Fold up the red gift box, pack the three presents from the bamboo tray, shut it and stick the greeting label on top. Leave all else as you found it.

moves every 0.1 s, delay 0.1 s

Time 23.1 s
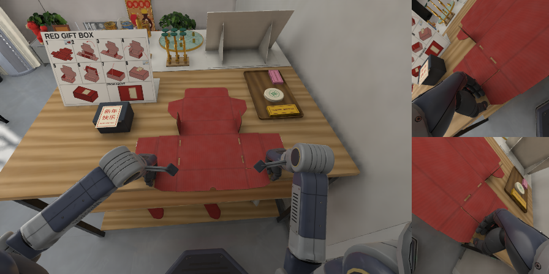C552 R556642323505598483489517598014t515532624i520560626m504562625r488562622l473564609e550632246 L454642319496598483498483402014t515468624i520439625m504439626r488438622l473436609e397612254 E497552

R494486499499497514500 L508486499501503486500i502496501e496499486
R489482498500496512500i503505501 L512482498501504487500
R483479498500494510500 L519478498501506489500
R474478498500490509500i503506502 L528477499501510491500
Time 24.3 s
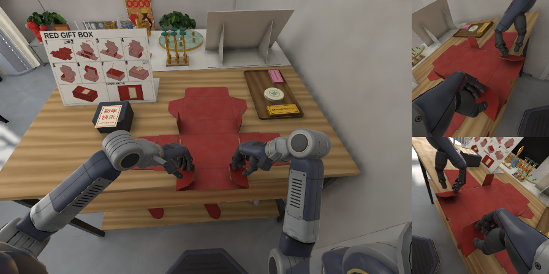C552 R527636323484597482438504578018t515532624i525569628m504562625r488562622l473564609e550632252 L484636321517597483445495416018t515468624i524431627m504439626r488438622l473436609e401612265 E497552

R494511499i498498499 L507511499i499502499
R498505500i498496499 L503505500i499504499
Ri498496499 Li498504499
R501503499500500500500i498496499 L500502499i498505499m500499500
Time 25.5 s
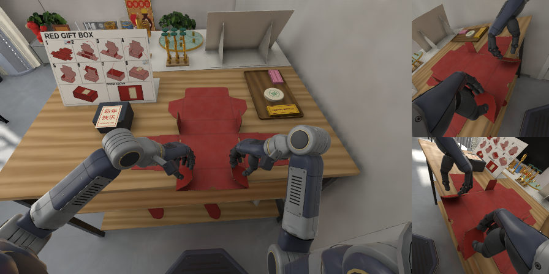C552 R529626323485597483435503576030t515525624i521569626m504571626r488569622l472570609e550630264 L482625320515598486443497418029t515475624i521432625m504429625r488431622l472430609e397606270 E497552

R508483519503489498500e525489533 L494485497507508506500m500502500
R508487522504486498500e524488531 L496489497509509507500
R506489535506479499500e522482538 L497493497515514509500
R504491549509471500500e529473544 L498497496521520512500
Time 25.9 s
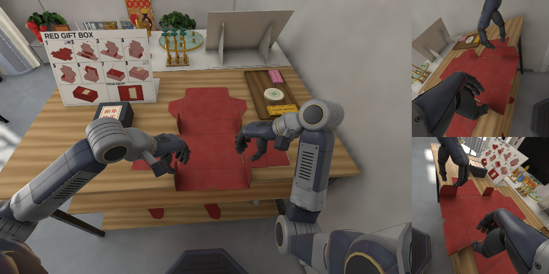C552 R532619331490598485424502565029t515525624i521569626m504568626r488569622l472570609e558626275 L479619320506600494435499424029t515475624i521431625m504431625r488431622l472429609e395602272 E497552

R503495555509467500500e534465546 L498499496523522513500
R503499554507467500500e528459545 L498500496523522513500
R502502548504470500500e514458542 L498500496521520512500
R500504542503473499500 L497500496518518511500
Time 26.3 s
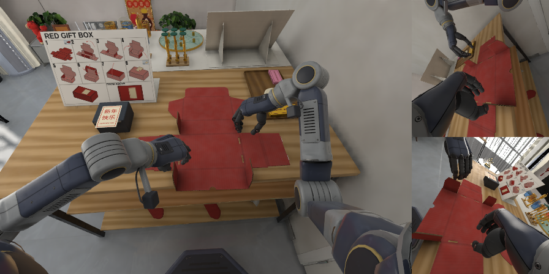C552 R534617354496600493403498523029t515525624i521569626m504568626r488569622l472570609e570612294 L477619320491596528414506449029t515475624i521431625m504431625r488431622l472429609e390598269 E497552

R498506537503476499500 L497501496517517510500
R498508533502480500500 L496501496519518511500
R498510528501484500500 L496501496520519512500
R499509518501490500500 L496503496520520512500
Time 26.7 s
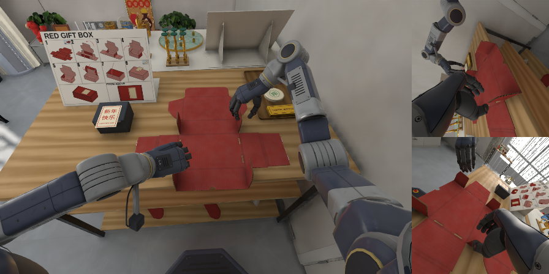C552 R534620371499600494401498487029t515525624i521569626m504568626r488569622l472570609e569593310 L476618319487582556403501476029t515475624i521431625m504431625r488431622l472429609e385593264 E497552

R499506508 L496506496520519511500
R500503501 L497509497516515509500
L498511498510510506500
L499508499
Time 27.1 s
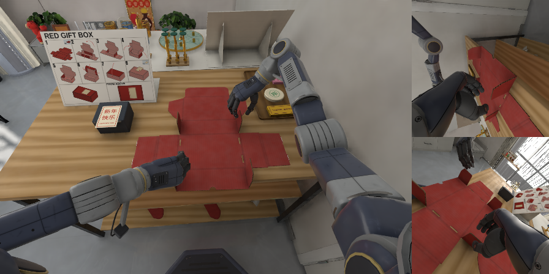C552 R534623376500600495402498478029t515525624i521569626m504568626r488569622l472570609e566585315 L474620319495559581401487503029t515475624i521431625m504431625r488431622l472429609e379586254 E497552

L500503500501501500500
hold
hold
R500506499 L501507499
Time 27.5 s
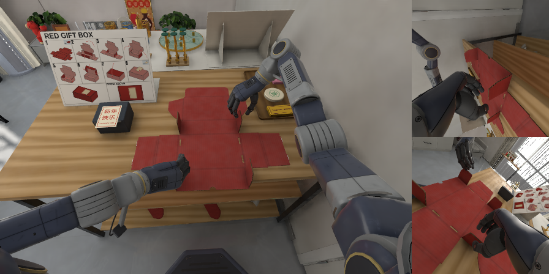C552 R534623376500600495402499478029t515525624i521569626m504568626r488569622l472570609e566585314 L474622319496557582401486505029t515475624i521431625m504431625r488431622l472429609e379586253 E497552

R501513500 L501515500
R501518499 L500520500500501500500
R501518499t500503501i500494500m500495500r500495500l500496500 L500520500t500496500i500503500m500504500r500505500l500504500
R500513499500501499500i500493500m500494500l500495500 L501515500t500495500l500505500
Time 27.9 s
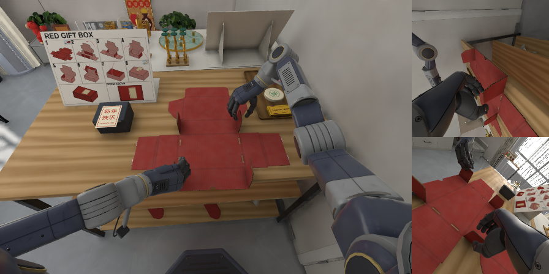C552 R534628377500600495402498478029t515525624i521569626m504568626r488569622l472570609e565586314 L474628320497557582401486506029t515475624i521431625m504431625r488431622l472429609e380589251 E497552

R500506499t500504500i500493499r500494500l500495500 L501507500t500495500i500504500m500505500r500505500l500505500
Rt500506500i500492500m500494500r500494500l500495500 L500502499t500495500i500504500m500505500r500506500l500505500
R500500499i500493500m500494500r500494500l500495500 L501501499t500496500m500505500r500505500l500505500
Rt500505500m500494500r500494500l500495500 L501500499t500496500i500504500m500505500r500506500l500505500
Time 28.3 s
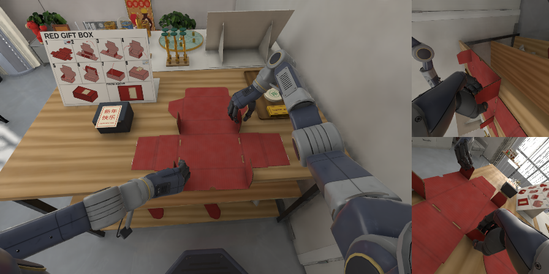C552 R534632377500600495402499479015t515530625i521560626m504561626r488561622l472564609e565587314 L474632320497557582401486506017t515469624i521436625m504438625r488439622l472436609e381591250 E497552

Rt500505500i500493500m500494500r500494500l500495500 Lt500496500i500504500m500505500r500506500l500505500
R499499498t500505500i500494500m500494500r500494500l500495500 L501499499t500496500i500504500m500505500r500506500l500505500
Rt500505500m500494500r500494500l500495500 Lt500495500i500504500m500505500r500506500l500505500
R499499498502500501500l500495500 L501499500498500500500t500495500i500504500m500505500l500505500
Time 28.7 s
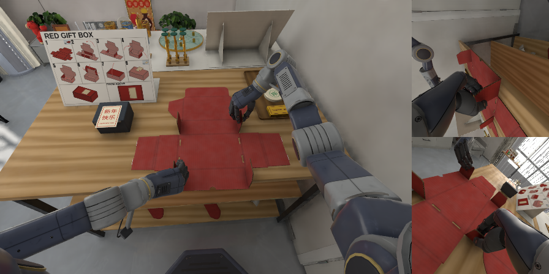C552 R534632377500600495402499479004t515535625i521554627m504554626r488555622l472559609e564587314 L475632320497557582401486506008t515465624i521440625m504443625r487445622l472441609e381592250 E497552

R500499497503500501500t501514495i499490496m500497498r500494500l500492500 L501499502496500500500t500495500i500504500m500505500l500504500
R500499493507500500500t503527488i499482493m501495496 L501497505490500500500t500495500i500504500
R500498490512500500500t505536480i498477489m501492494 L501495509484500500500t499500500i500504500m500500499
R500498488515500501500t505534481i500476488 L501494512480500500500i500505500m500500499
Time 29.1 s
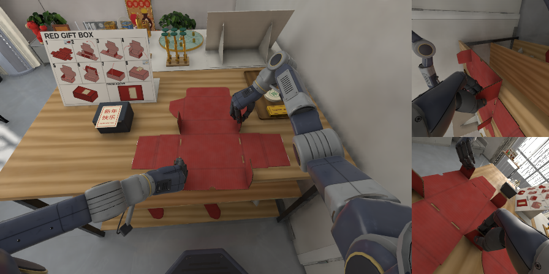C552 R534631376500600500402500479000t515539624i519552626m504551625r487548622l472551609e566592311 L475632321497563577401487507000t515461625i521444625m504447626r487449622l472447609e380587257 E497552

R500498488515500501500t505534482i502475488m500490495r500499499 L501494512479500499500t501484494i499506498m500505498r500503500l500503500
R500498488514499501500t503532482i499474487m500491495 L501495512480500499500t503469486i499512494m500509496r501504498
R500499488514499501500 L501496512481500499500t505459478i498516491m501511495r501507497e513456531
R500500488515500501500t502533482 L500497514481499499500r501508496e510486519
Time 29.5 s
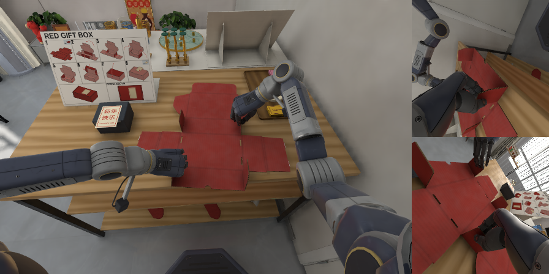C552 R533631372499597522402504480000t517540624i520553626m503549624r487547622l472549609e570606300 L475630326497584555401489511000t515461625i521448625m504448625r487448623l472449609e381560278 E497552

R499502487516500501500 L500499515480499498500t505461479r501507497
R499503486517499501500 L499502516478499498500i495513493
R499505486517499500500 L499504517478499498500
R499507486516499500500 L499506516480500499500
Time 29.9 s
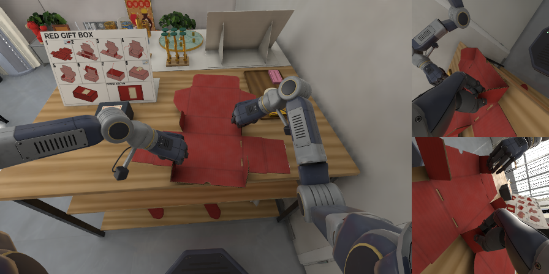C552 R534631369498589545402508482000t517540624i521552626m504550624r487547622l472549609e571617288 L475629332498596528401495513000t516461625i525450624m506449625r487449622l472450609e386558286 E497552

R499508486514499501500 L499508514482500499500
R500508490509499501500 L500509510488499499500t504462479i497514493m499511494r502508496
R500507495503499500500t501533482m501493496 L500508504495499500500
hold
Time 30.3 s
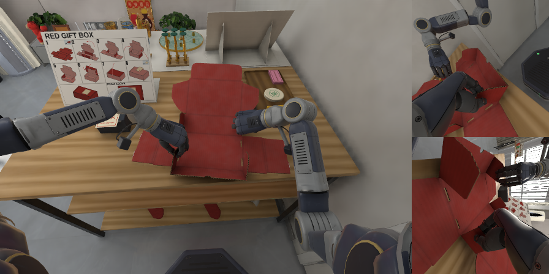C552 R534631365498577563402511484000t517540624i521552626m504549624r487547622l472549609e568624275 L475630337500600504401500514000t516460625i521448624m505448625r487448623l472450609e392564294 E497552

hold
R500506497497501500500 L497506504499504500500e504502504
R501505496496503500500 L496507510499509500500
R502504496495505500500 L497511515497508500500t505463480i503515493m502512493
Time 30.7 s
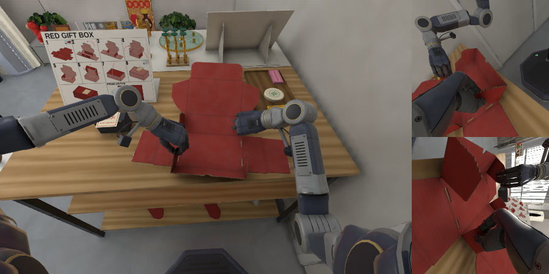C552 R534631365499577564402511485000t516540624i521552626m505550624r487547622l472549609e568625275 L475630338500600502401500517000t515460624i517448624m503448625r488448622l472450609e394564295 E497552

R502504495495506500500 L498514517495505501500
R501504493496505500500r502494497 L499518515495502501500t503464481i502517492m503513493r500506497
R501505493497503500500 L499520512495500501500r500502499
R501506493500502500500 L498520507496500501500
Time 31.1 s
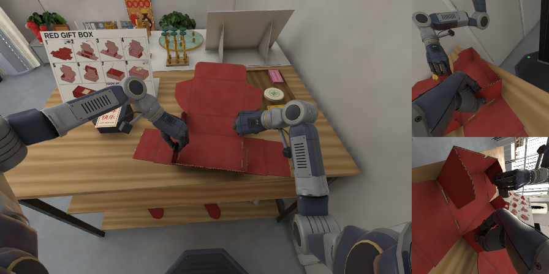C552 R535630362504580560401510493000t516540624i521552626m505550624r488547621l472549609e567625273 L475633345501600495403502526000t517458624i520447625m501448626r488454619l472450609e402568301 E497552

R499508492503501500500 L498518503498500501500t501466481i499517492m504514491
R499509491505500500500t501533482r500496498 L498514499
R499510491504499499500
R499510492503500499500
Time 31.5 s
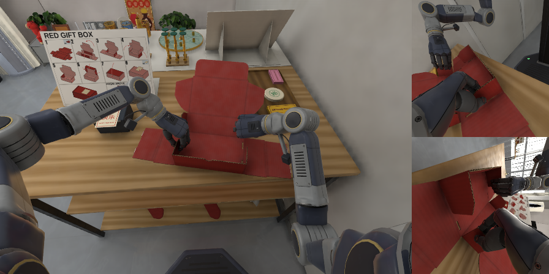C552 R535631360505575566401511496000t516540624i521552626m505550624r488547621l472549609e565628266 L475636348501600492403503525000t517458624i522446625m506447626r488454619l472450609e405570303 E497552

R499510494502500500500 Lt500467482m499516491
R499509496
Rm500494497r501495498
R500508498
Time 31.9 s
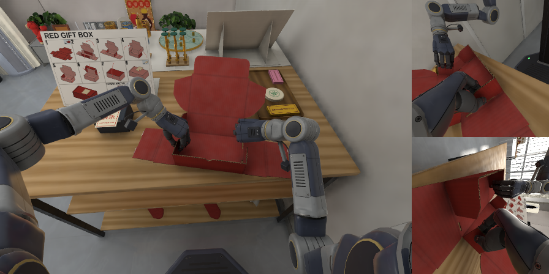C552 R535632359506572569401511496000t515539624i521552626m505550624r487546621l472549609e563629263 L475636348500600492403502525000t516458624i522446625m502447626r488454619l472450609e405570303 E497552

R500508498498500500500 Lm504516490
hold
hold
R501509494497502500500 L498509497499502502500
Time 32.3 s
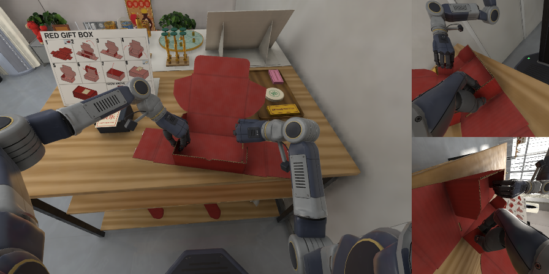C552 R535632359506571570401511496000t515539624i521552626m505550624r487546621l472549609e563629263 L475637348500600492403502525000t516458624i522446625m502447626r488454619l472450609e405570303 E497552

R502510490498505500500 L498509499499503502500
R502513487501505500500 L498509499500504501500t500468483m503517489
R500516485503502499500 L498508500501504500500e506500504
R499520485504501499500 L498507499501503501500e504500502
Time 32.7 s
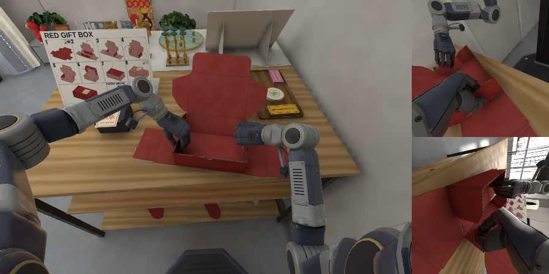C552 R536633355510569572401512502000t514539624i521552626m505550624r487547621l472549609e559631254 L475637348500600491404502529000t516458624i522446625m503447626r488454619l472450609e408570305 E497552

R499522487504501499500t504534482m500495498r502494497 L498507499
R499522491502500499500
R500519494501500499500
R501515497
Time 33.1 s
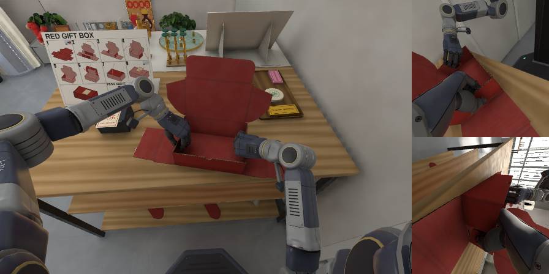C552 R535639351511562578401513504000t514539624i521552626m504550624r487546621l472549609e552632244 L475638349499600492405502531000t516458624i522446625m503447626r488454619l472450609e409571306 E497552

R501513499498500500500t506535481i498476488m501492495r501496498 Lt499468483m503518489
hold
hold
hold
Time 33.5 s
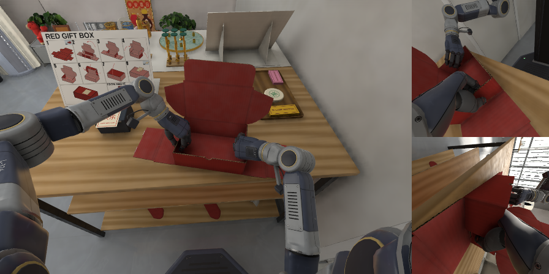C552 R535639351512562577401513504000t514539624i521552626m506550624r487547621l472549609e553632244 L476638349499600492405502531000t516458624i522446625m503447626r488454619l472450609e409571306 E497552

hold
R500512499498499500500 Lt498468483m503518488
R500511499497500500500 L498506499500501501500
R501511500496500500500 L498506500
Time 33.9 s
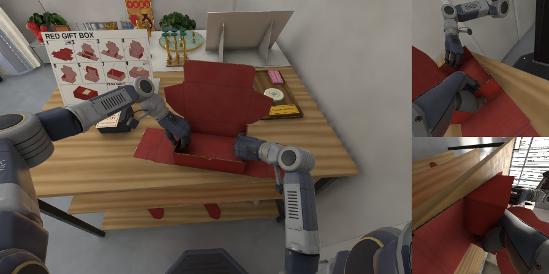C552 R535639351511563577401513504000t515539624i521552626m506550623r487546621l472549609e553632245 L476638349499600492405502531000t516458624i522446625m503447626r488454619l472450609e409571306 E497552

R501510500496500501500
R501509500496500501500
R501509500496500500500
R501509500496500500500 Lm502519487
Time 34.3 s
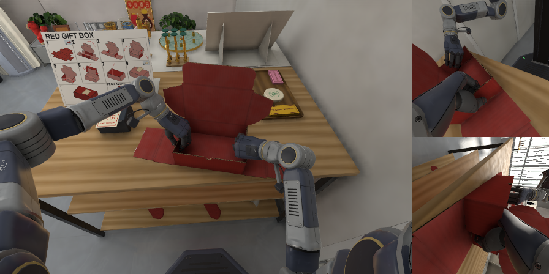C552 R535640351511567574401513504000t515539624i521552626m506550623r487546621l472549609e554632247 L476638349499600491405502532000t516458624i522446625m503447626r488454619l472450609e409571306 E497552

hold
hold
R501508500499500500500
R502508500501500500500 Lt498476489i498513495m500514492
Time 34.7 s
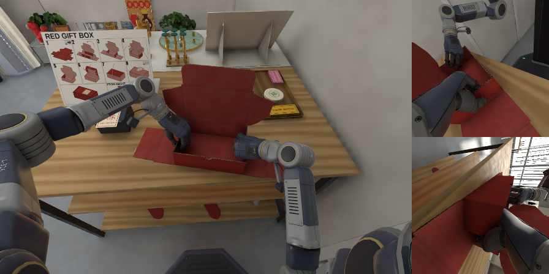C552 R535640350511568573401513504000t515539624i521552626m506550623r487546621l472549609e554632247 L476638349499600491405502532000t516458624i522446625m505447626r488454619l472450609e409571306 E497552

R503508500502500500500 Lt498491497i499504498m500505497
R503509499502500499500 Lt500501500i500499500m499499500r500499500l500499500
L498506499t499502500i501498500m498498500r500498500l500497500
R502509499501500500500 L498505499501501500500t499503500i501497500m500497500r500496500l500496500
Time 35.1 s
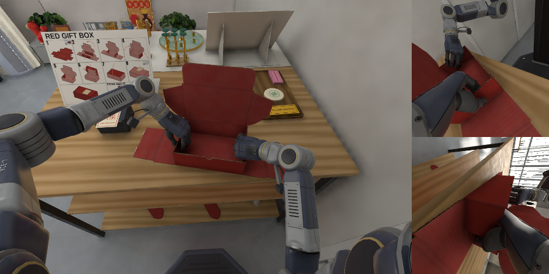C552 R536640350512565575401513505000t515539624i521552626m506550623r487547621l472549609e553632245 L476638349499600492405502532000t517460625i522444625m505446626r488454619l472449609e409571306 E497552

L498499496503501499500t499504500i500496500m500496500r500495500l500495500
L498490494507499496500t499505499i500495500m500496500r500491501l500493500
L496478492512496493500t499512500i499488501m499489500r499486502l500486500
L494469491514493490500t499504500i499496500m499496500r499491502l500493500e461492470
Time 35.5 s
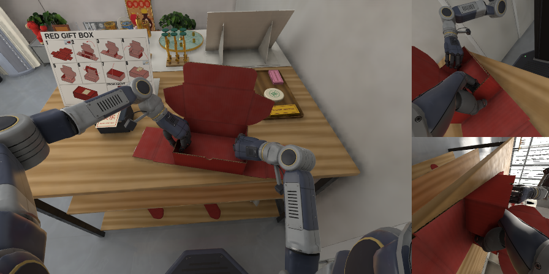C552 R536640350512565575401513505000t515539624i521552626m506550623r487547621l472549609e553632244 L475636348503600499405503532009t516464624i522439625m505442626r488447620l472443609e401570300 E497552

L490465494510486490500t500510500i499490500m499490499r499487501l500488500
L485468499503479490500t500503500i499497500m500497500r500494501l501495500
L479477500494474489500t500511500i500489500m500489500r500489500l500489500
L472487499488473488500t500517500i500483500m500484500r500482500l500485500e478505467
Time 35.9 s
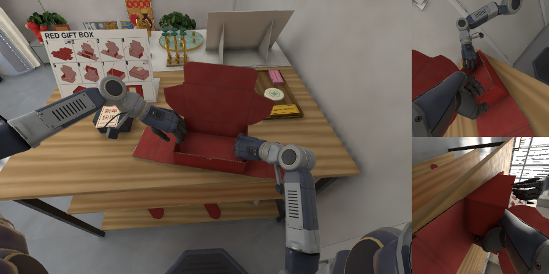C552 R536640350512565575401513505000t515539624i521552626m506550623r487547621l472549609e553632245 L471623347515598513402513513026t515473624i521430625m504433625r487434621l472431609e389568289 E497552

L467493498484473488500t500519500i500483500m500482500r500484500l500482500e481506467
L464497497482473488500i500490500r500486500e483507466
L463498497482473488500m500494500r500493500e485507465
L463498497482473487500l501498500e487504465
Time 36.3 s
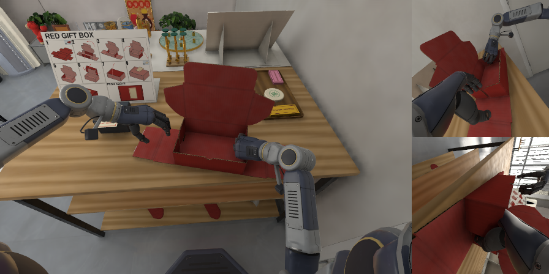C552 R536640350512565575401513505000t515539624i521552626m506550623r487547621l472549609e553632245 L455618346532595499412529462063t515492624i521413626m504414626r487415622l472412609e379571270 E497552

L464498496482473487500
L464499496482473488500
L468501497482472491500
L473504497481472494500e493484479
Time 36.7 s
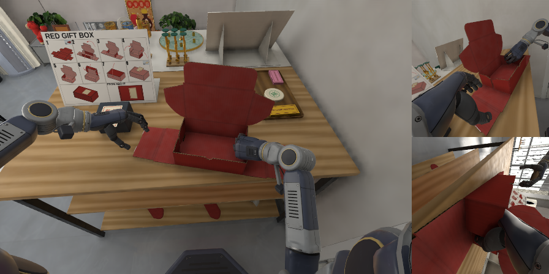C552 R536640350512565575401513505000t515539624i521552626m506550623r487547621l472549609e553632245 L439618344552585492442527423065t515493624i521413626m504413625r487413622l473412610e375572256 E497552

R502509500501499501500 L479508498480472497500e493470486
R502509500501499503500 L484511499480472500500e495460495
R503509499501499504500 L487513499480472502500
R504509499502500505500 L489515499481473502500
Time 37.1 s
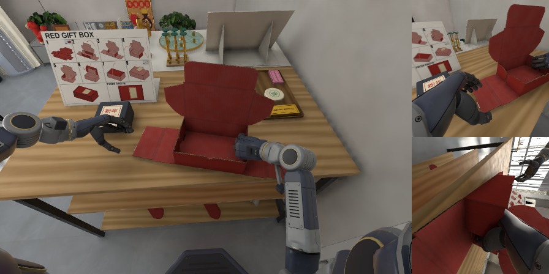C552 R536639350510565575401510505000t515539624i521552626m506550623r487547621l472549609e553632245 L430621344559581491481502402065t515493624i521413626m504413625r487413622l473412610e373555253 E497552

R504509499502500506500 L495519500483477502500
R503509499502499506500 L501523500487482502500
R502510500501499505500 L505523499491487502500e508485523
R502510500501499504500 L505520499493491501500e507492520
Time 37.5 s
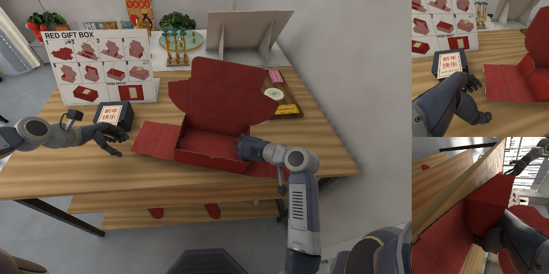C552 R537639350506565576400503505000t515539624i521552626m506550623r487547622l472549609e552632243 L428629344560580491511481402065t515493624i521413626m504413625r487413622l473412610e375544260 E497552

L504511500e505496514
L502503501499499501500e502497505
hold
hold
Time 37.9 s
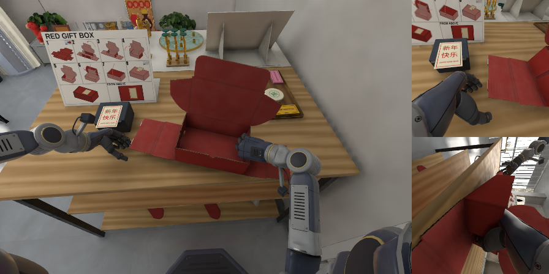C552 R537640350503564576400499505000t515539624i521552626m506550623r487547622l472549609e552632243 L429635344560580491519475405065t515493624i521413626m504413625r487413622l473412610e377542266 E497552

hold
hold
L502500500
L503500500
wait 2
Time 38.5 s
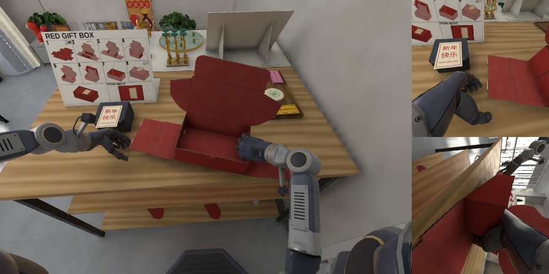C552 R537640350503565576400500505000t515539624i521552626m506550623r487547622l472549609e552632243 L430635344559580491519475405065t515493624i521413626m504413625r487413622l473412610e377542267 E497552

hold
Le498505497
Le495513492
Le494517489
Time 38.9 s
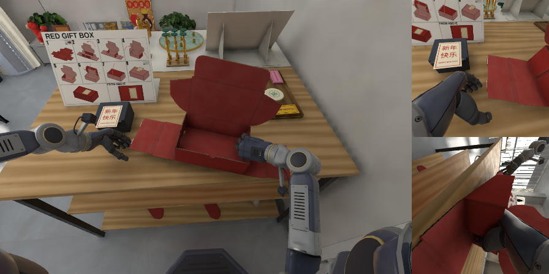C552 R537640350503565576400500505000t515539624i521552626m506550623r487547622l472549609e552632243 L430635344559580490519475405065t515493624i521413626m504413625r487413622l473412610e377543266 E497552

Le493524486
Le493527484
Le494529486
Le497531486
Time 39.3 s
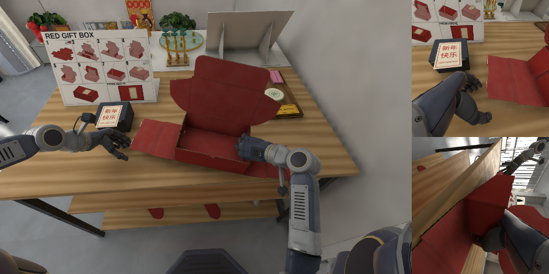C552 R537640350503565576400499505000t515539624i521552626m506550623r487547622l472549609e552632243 L430635344559580491519475405065t515493624i521413626m504413625r487413622l473412610e374556259 E497552

Le499537485
Le501539484
L503500500e504538487
L509503499e505528494
